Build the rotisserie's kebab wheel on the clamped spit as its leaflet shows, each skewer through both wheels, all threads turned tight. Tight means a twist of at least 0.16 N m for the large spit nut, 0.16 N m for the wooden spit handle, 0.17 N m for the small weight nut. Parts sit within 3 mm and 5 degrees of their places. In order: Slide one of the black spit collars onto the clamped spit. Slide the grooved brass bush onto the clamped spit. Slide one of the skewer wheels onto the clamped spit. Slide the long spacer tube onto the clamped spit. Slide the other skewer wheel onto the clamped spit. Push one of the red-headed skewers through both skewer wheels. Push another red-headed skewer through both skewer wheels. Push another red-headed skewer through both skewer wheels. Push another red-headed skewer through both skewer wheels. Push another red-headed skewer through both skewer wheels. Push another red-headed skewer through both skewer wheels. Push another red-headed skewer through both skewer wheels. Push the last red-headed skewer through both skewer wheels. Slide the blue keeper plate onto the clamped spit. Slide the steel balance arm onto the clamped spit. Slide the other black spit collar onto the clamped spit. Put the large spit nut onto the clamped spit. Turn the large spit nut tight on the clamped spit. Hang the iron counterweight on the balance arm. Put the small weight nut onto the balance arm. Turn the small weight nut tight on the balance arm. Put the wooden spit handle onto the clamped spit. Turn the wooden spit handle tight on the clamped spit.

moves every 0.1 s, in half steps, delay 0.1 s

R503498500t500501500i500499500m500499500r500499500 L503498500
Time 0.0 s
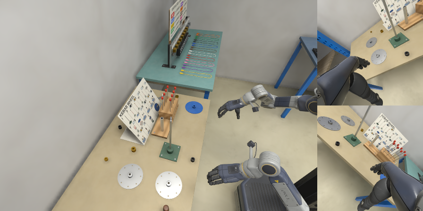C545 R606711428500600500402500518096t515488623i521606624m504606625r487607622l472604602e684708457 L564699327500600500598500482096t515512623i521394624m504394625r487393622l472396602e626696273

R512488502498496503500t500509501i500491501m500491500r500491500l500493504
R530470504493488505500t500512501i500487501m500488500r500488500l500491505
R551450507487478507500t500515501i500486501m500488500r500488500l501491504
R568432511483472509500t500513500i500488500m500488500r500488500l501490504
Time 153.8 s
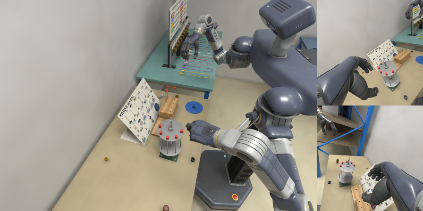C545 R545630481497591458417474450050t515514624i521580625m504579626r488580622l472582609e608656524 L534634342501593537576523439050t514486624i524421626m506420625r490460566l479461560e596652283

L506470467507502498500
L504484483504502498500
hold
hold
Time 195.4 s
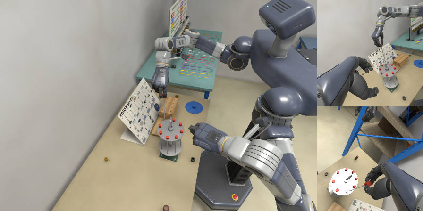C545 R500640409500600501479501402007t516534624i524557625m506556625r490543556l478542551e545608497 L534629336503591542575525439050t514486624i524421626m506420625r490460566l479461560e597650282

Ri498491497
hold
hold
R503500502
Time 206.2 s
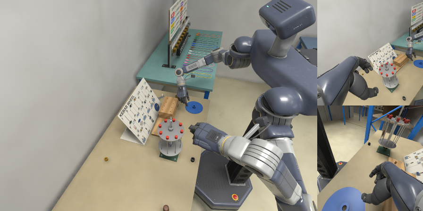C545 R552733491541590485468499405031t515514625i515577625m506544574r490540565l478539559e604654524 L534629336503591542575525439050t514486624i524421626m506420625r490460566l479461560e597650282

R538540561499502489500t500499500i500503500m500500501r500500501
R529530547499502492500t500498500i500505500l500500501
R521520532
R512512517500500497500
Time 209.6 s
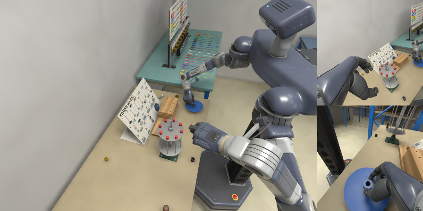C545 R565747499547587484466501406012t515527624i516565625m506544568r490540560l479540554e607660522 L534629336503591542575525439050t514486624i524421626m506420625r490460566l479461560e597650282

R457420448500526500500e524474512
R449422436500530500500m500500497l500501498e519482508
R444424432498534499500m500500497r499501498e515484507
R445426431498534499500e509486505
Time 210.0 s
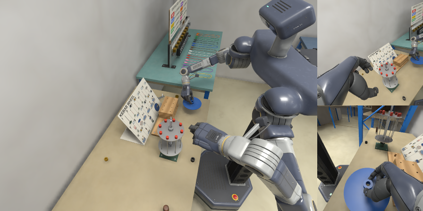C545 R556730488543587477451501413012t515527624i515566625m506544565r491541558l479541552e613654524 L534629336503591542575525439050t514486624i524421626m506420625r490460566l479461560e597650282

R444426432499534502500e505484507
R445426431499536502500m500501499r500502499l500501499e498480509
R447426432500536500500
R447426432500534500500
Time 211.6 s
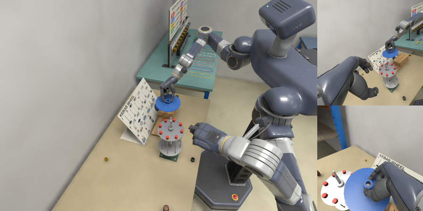C545 R506667427502587451400501497013t515527624i515566625m506545562r490543556l478542551e570615522 L534629336503591542575525439050t514486624i524421626m506420625r490460566l479461560e597650282

R482472475500514500500
R492484488
R500494500499502502500
R503498502
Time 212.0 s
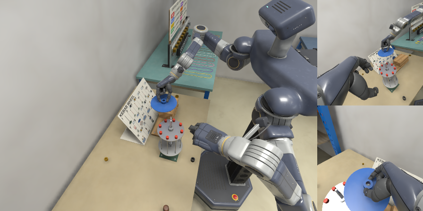C545 R500660421497587451400501507013t515527624i515566625m506545562r490543556l478542551e562611516 L534629336503591542575525439050t514486624i524421626m506420625r490460566l479461560e597650282

hold
hold
hold
R509500482
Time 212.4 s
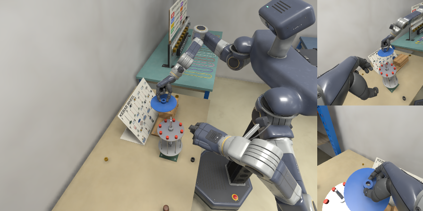C545 R500660421496587450400500507013t515527624i515566625m506545562r490543556l478542551e562611516 L534629336503591542575525439050t514486624i524421626m506420625r490460566l479461560e597650282

R518500461
R525502440e456496462
R528502430e447496450
R529502428e447500445
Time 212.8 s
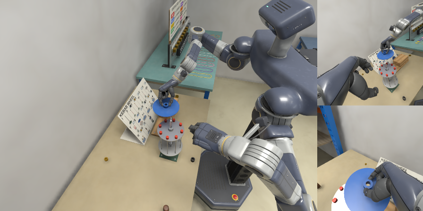C545 R504661411497587450400500507013t515527624i515566625m506545562r490543556l478542551e556611512 L534629336503591542575525439050t514486624i524421626m506420625r490460566l479461560e597650282

R527502434e452502444
R521502451e465500457
R515500468
R510506487
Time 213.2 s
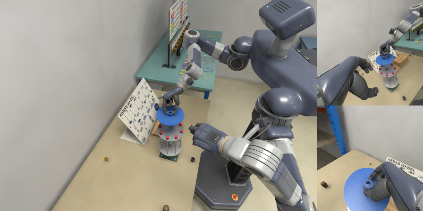C545 R508662398496587450400500507013t515527624i515566625m506545562r490543556l478542551e546611501 L534629336503591542575525439050t514486624i524421626m506420625r490460566l479461560e597650282

R506514499
R503520502
R503524502
R503530502
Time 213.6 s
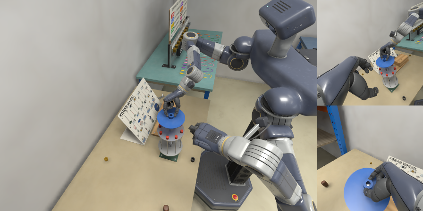C545 R509666397496587450400500507013t515527624i515566625m506545562r490543556l478542551e545613499 L534629336503591542575525439050t514486624i524421626m506420625r490460566l479461560e597650282

R503534502e497520495
R502542501500500500500e495522496
R502550501e496536499
R503552502e498538499
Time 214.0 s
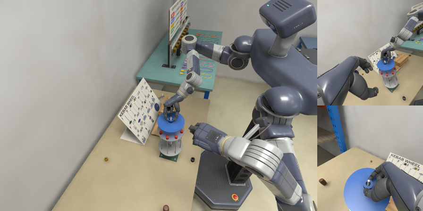C545 R509674397497587450400500507013t515527624i515566625m506545562r490543556l478542551e544618498 L534629336503591542575525439050t514486624i524421626m506420625r490460566l479461560e597649282

R503546502e500532497 Le495502496
R502534504e500522497
R503524502
R503514502
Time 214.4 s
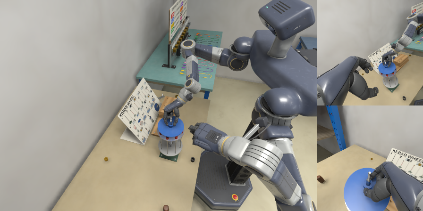C545 R509685397497587450400500507013t515527624i515566625m506545562r490543556l478542551e543626498 L534629336503591542575525439050t514486624i524421626m506420625r490460566l479461560e597650282

R503508502
R502504501
R502500501
hold
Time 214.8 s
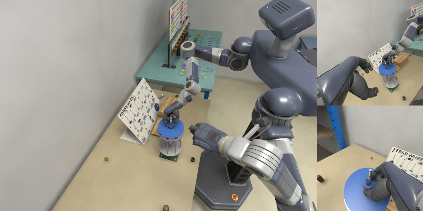C545 R509686397497587450400500507013t515527624i515566625m506545562r490543556l478542551e543628498 L534629336503591542575525439050t514486624i524421626m506420625r490460566l479461560e597650282

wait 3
R503498502
hold
R502498504
hold
R503498502
Rt502515496i502485496
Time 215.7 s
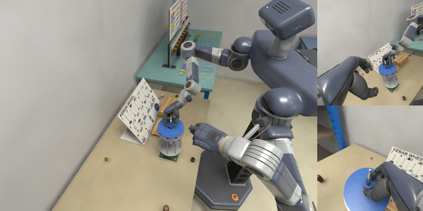C545 R509686397497587450400500507013t515527624i515566625m506545562r490543556l478542551e544628498 L534629336503591542575525439050t514486624i524421626m506420625r490460566l479461560e597650282

Rt501505499i501495499
Rt500499500i500501500
Rt500498500i500502500
Rt500497500i500503500
Rt500496500i500503500
Rt500489500i500511500m500499505r500498504l500498504
Rm500499506l500499503
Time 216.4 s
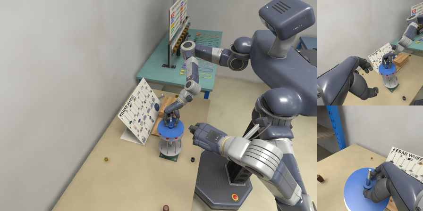C545 R509686397497587450400500507020t515523624i515571626m506545562r490543556l478542551e544628498 L534629336503591542575525439050t514486624i524421626m506420625r490460566l479461560e597650282

Ri500507500m500501507r500498507l501498506
Rm500500506r500500504l500500503
Rm500500505r500500504l500500503
Rm500499504r500500502l500500502
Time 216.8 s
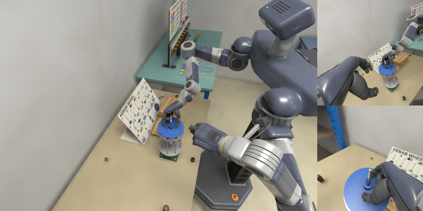C545 R509686397497587450400500507032t515514624i515579626m506544571r490541563l478540556e544628498 L534629336503591542575525439050t514486624i524421626m506420625r490460566l479461560e597650282

Rr500500502
R502496501r500500502
R502492504l501500501
R503478515r500499501
R503462531
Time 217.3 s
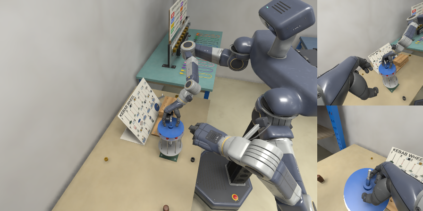C545 R509685397497587450400500507033t515514624i515579626m506544574r490541565l478540558e544627498 L534629336503591542575525439050t514486624i524421626m506420625r490460566l479461560e597650282

R501458560500502500500l500499501e538456548
R498462586500506500500e557454566
R495478606500508500500e577466577
R492492616500510500500e590476577
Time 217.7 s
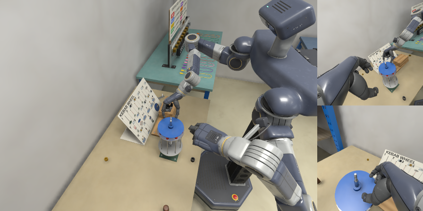C545 R509677409495587450400500510033t515514624i515579626m506544574r490540566l479539560e552619508 L534629336503591542575525439050t514486624i524421626m506420625r490460566l479461560e597650282

R488498621500512500500e593474564
R488502621500512500500e596470556
R489502619500512500500e593468544
R489506617500512500500e585466532
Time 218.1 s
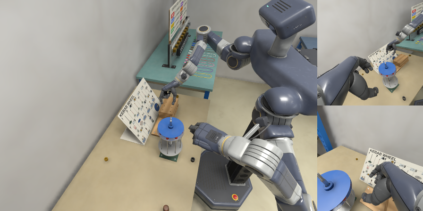C545 R506676435491587451402500518033t515514624i515579626m506544574r490540566l479539560e573613523 L534629336503591542575525439050t514486624i524421626m506420625r490460566l479461560e597650282

R488514618500512500500e573470520
R489524617500512500500e561478513
R490536612500512500500e547488509
R490548609500512500500e529498505
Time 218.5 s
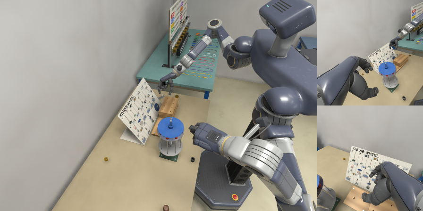C545 R503680461487586452404500527033t515514624i515579626m506544574r490540566l479539560e590607528 L534629336503591542575525439050t514486624i524421626m506420625r490460566l479461560e597650282

R490560602500512500500e516514505
R492568596500512500500e506526505
R492574591500512500500e501534506
R493578589502512501500e492538504
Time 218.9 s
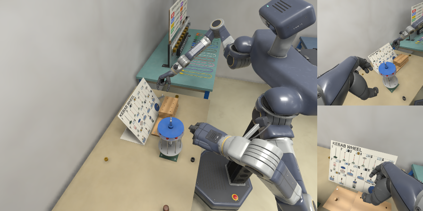C545 R500693484483586453407501536033t515514624i515579626m506544574r490540566l479539560e594609529 L534629336503591542575525439050t514486624i524421626m506420625r490460566l479461560e597650282

R493582586502512501500
R493582586500512500500
R492582583500512500500
R491582585503514500500
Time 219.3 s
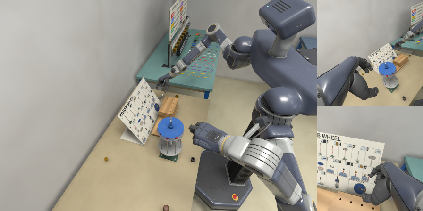C545 R498711504478586454410501544033t515514624i515579626m506544574r490540566l479539560e589615529 L534629336503591542575525439050t514486624i524421626m506420625r490460566l479461560e597650282

R491580585503514500500e465554490 Le500500500
R492578583502512501500e470566489
R494570575500510500500e483568489
R497560562500510500500e490570490
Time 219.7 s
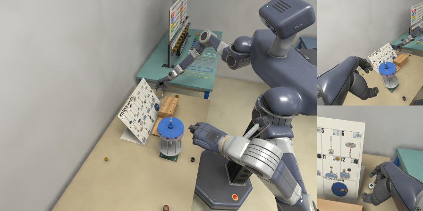C545 R496729522474586457414500552033t515514624i515579626m506544574r490540566l479539560e580625527 L534629336503591542575525439050t514486624i524421626m506420625r490460566l479461560e597650282

R498542544e495554491
R499526530502506501500e496536492
R500512516e498520496
Re498506499
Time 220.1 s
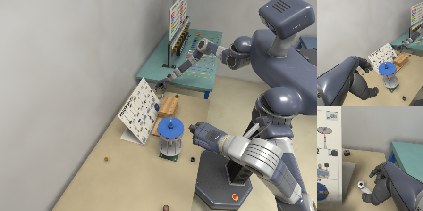C545 R495739533472586458417500556033t515514624i515579626m506544574r490540566l479539560e578637525 L534629336503591542575525439050t514486624i524421626m506420625r490460566l479461560e597650282

hold
hold
hold
hold
R500498497
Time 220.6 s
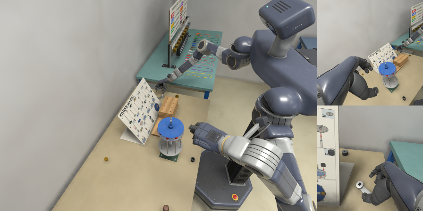C545 R495740533472586459417500556033t515514624i515579626m506544574r490540566l479539560e578637525 L534629336503591542575525439050t514486624i524421626m506420625r490460566l479461560e597650282

hold
hold
hold
R492518491t500502500i500498500e492524491
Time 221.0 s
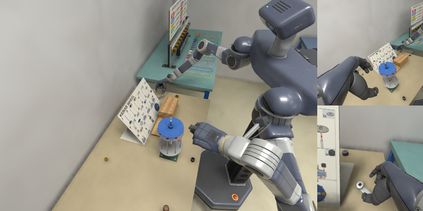C545 R495740533472586459417500556033t515514624i515579626m506544574r490540566l479539560e578637525 L534629336503591542575525439050t514486624i524421626m506420625r490460566l479461560e597650282

R481536482t501507499i501493499m500500499r500500499l500500499e487546482
R476548478t500503500i500496500m500500501r500501500l501500500e483558473
R478548480501500498500t500505500i500495500m500500499r500501500e485558470
R485540483t500511498i501489498m500500497r500500498l500501498e492550475
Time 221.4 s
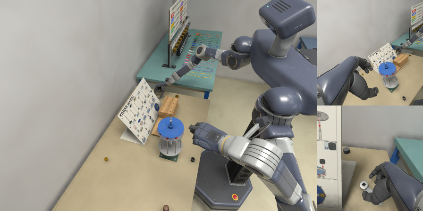C545 R490748530472586458417500556026t515518624i515575625m506543574r490540566l479539559e576645521 L534629336503591542575525439050t514486624i524421626m506420625r490460566l479461560e597650282

R492526488t500501500i500501500m500500501r500499500l499500500e497536482
R498512493i500504500m500500502r500500501l500500501e499520489
R500502497m500500502e498506496
Re498502499
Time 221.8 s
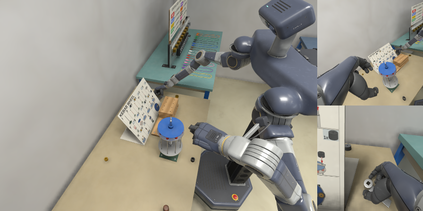C545 R488753527472587459417501556023t515521624i515574625m506543574r490540566l479539560e574653517 L534629336503591542575525439050t514486624i524421626m506420625r490460566l479461560e597650282

Rt500499500
Rt500499500
Rt500504500i500497500
Ri500496500
Rt500504500
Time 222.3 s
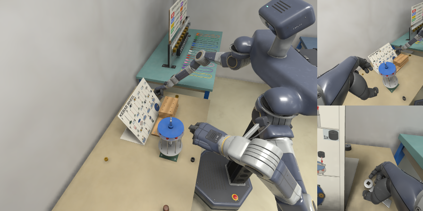C545 R488753527472587459417500556021t515522624i515573625m506543574r490541566l479539560e575653517 L534629336503591542575525439050t514486624i524421626m506420625r490460566l479461560e597650282

Rt500503500i500496500
Rt500503500i500496500
Rt500503500
Rt500503500i500496500
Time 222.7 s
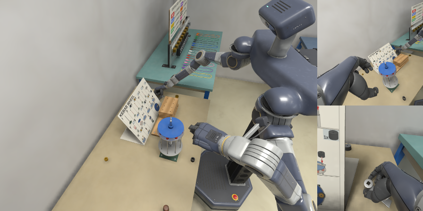C545 R488753527472587459417501556015t515526624i516568625m506543574r490541566l479539560e575653517 L534629336503591542575525439050t514486624i524421626m506420625r490460566l479461560e597650282

Rt500503500
Rt500501500i500496500
Rt500505499i500494499m500500499r500500499l500500499
Rt501513496i502487496m500500497r500500497l500500497
Rt502520494i503482494l501500497
R503496500m500500497r500500497
R503482500t501519494i502482494m500500497r500500497l501501497
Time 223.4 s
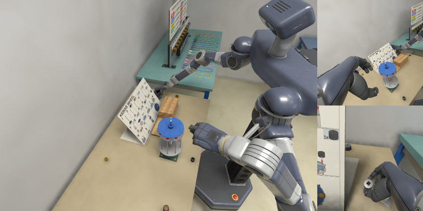C545 R488753527472587459417501556011t515528624i516565625m506543572r490541564l479539558e575653517 L534629336503591542575525439050t514486624i524421626m506420625r490460566l479461560e597650282

R502464501m500500497
R500442500m500500497r500500497l500500498
R501424498t502519494m500500497r500500497l500500498
R507408488500498500500
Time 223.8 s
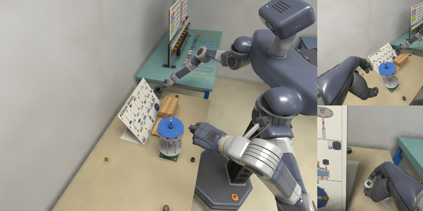C545 R488746527472587459417500556011t515528624i516565625m506543568r490540561l479540555e577647521 L534629336503591542575525439050t514486624i524421626m506420625r490460566l479461560e597650282

R514402476500496500500m500500497r500501497l500501498
R523406455500492500500
R531418432499490502500
R539430416499488502500t503519494m500501498r499501499l500501499
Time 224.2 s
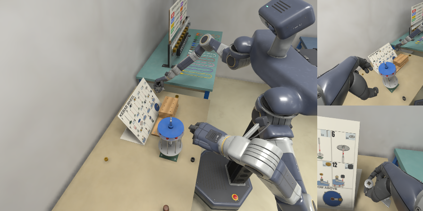C545 R491726522473587459416500554011t515528624i516565625m507544565r491541557l479541552e583628528 L534629336503591542575525439050t514486624i524421626m506420625r490460566l479461560e597650282

R541438407500486500500
R543442401498484499500
R544444400498484499500r500501499
R543444401500484500500
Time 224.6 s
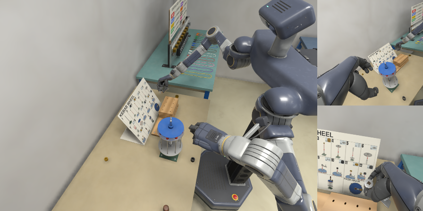C545 R500712502477587456411500546011t515528624i516565625m507544563r490542557l478542551e592618530 L534629336503591542575525439050t514486624i524421626m506420625r490460566l479461560e597650282

R543446401499484502500
R540446399497484500500e501466496
R533444398498484499500e482458491
R524444396500484500500e467460487
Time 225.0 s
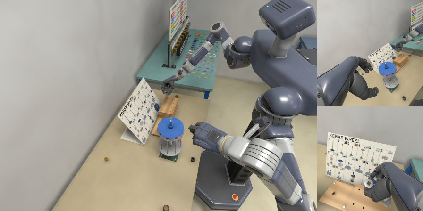C545 R509700480482587454406499535011t515528624i516565625m507544563r490543556l478542551e596611530 L534629336503591542575525439050t514486624i524421626m506420625r490460566l479461560e597650282

R518444394500484500500e458466485
R511444393498486499500e454484484
R504446393498486499500e450502488
R498446393499484502500e441518484
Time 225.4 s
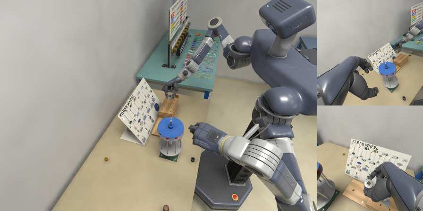C545 R512687457488587452403500525011t515528624i516565625m507544563r490543556l478542551e588605527 L534629336503591542575525439050t514486624i524421626m506420625r490460566l479461560e597650282

R492444394499484502500e434526480
R491444393500486500500e421518470
R490444394500486500500e415492455
R490446394499484502500e417498447
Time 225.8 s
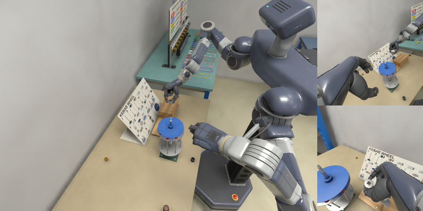C545 R511674430494587451401500512011t515528624i516565625m507544563r490543556l478542551e568608520 L534629336503591542575525439050t514486624i524421626m506420625r490460566l479461560e597650282

R488446396499486502500e421502442
R491452408498488499500
R493460425500490500500
R497470446499492502500
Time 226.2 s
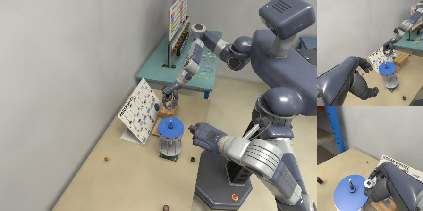C545 R508664410499587450400500503011t516528624i516565625m507544563r490543556l478542551e556607511 L534629336503591542575525439050t514486624i524421626m506420625r490460566l479461560e597650282

R497478465499494502500
R500488484
hold
hold
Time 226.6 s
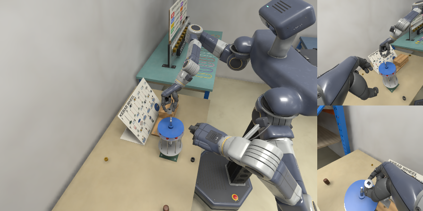C545 R507660401501587450400500498011t516528624i516565625m507544563r490543556l478542551e551606504 L534629336503591542575525439050t514486624i524421626m506420625r490460566l479461560e597650282

hold
hold
R502500504e503490500
Re501494498
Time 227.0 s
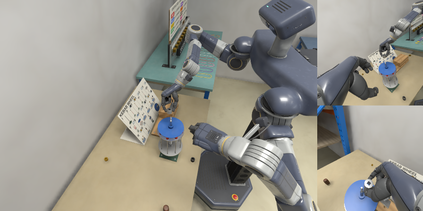C545 R507660402500587450400500499011t516528624i516565625m507544563r490543556l478542551e551606504 L534629336503591542575525439050t514486624i524421626m506420625r490460566l479461560e597650282

hold
R503498502
hold
hold
R509502489502498501500
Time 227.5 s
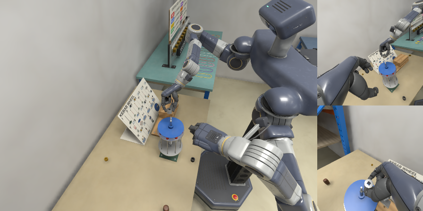C545 R507660402500587450400499499011t516528624i516565625m507544563r490543556l478542551e551605504 L534629336503591542575525439050t514486624i524421626m506420625r490460566l479461560e597650282

R512504476503496502500
R512504476503496502500
R508504481502496504500
R507508491
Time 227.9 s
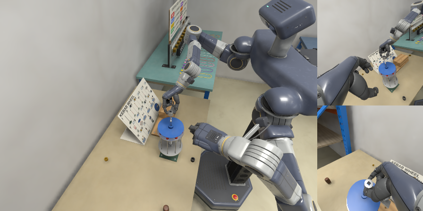C545 R509661397500588452400498496011t516528624i516565625m507544563r490543556l478542551e547606500 L534629336503591542575525439050t514486624i524421626m506420625r490460566l479461560e597650282

R506514499
R502520504e497510498
R500526503e495512496
R502534501e492524497
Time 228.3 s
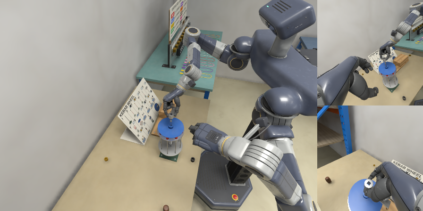C545 R509664397500588452400497495011t516528624i516565625m507544563r490543556l478542551e546608500 L534629336503591542575525439050t514486624i524421626m506420625r490460566l479461560e597650282

R504540501e493530499
R503546502e494536501
R503550502e494538501
R503540502
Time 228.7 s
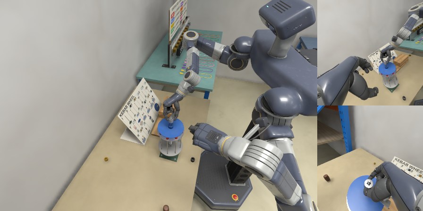C545 R509673396500588452400497495011t516528624i516565625m507544563r490543556l478542551e545614499 L534629336503591542575525439050t514486624i524421626m506420625r490460566l479461560e597650282

R504528501
R504516501
R503510502
hold
